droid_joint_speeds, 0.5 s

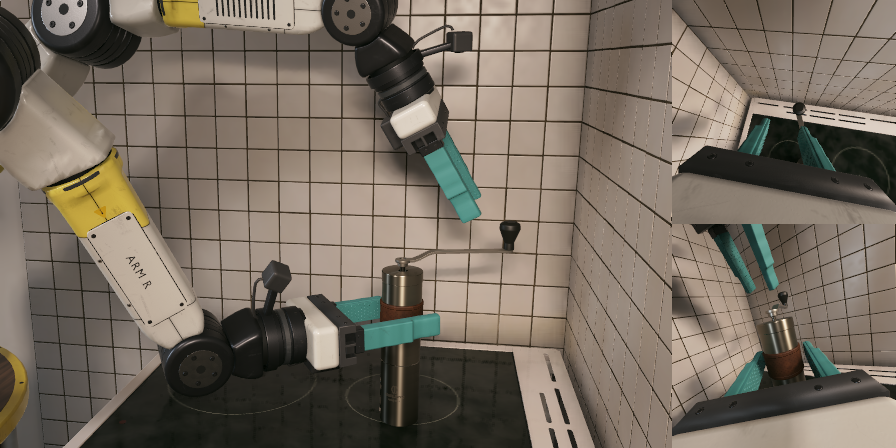R joints -11 51 7 108 -15 -66 -8, 779 131 1031, 87 49 3, 49 -87 0, 65. L joints -2 39 6 57 -27 58 8, 837 188 1160, 49 15 -86, -2 -98 -18, 50. Camera 814 -670 1325, -16 96 -22, 99 16 0

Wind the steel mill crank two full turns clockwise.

[0.02, -0.05, 0.00, 0.13, 0.00, -0.08, -0.01, 0.18, 0.00, -0.06, 0.00, 0.05, 0.00, 0.01, 0.00, 0.55]
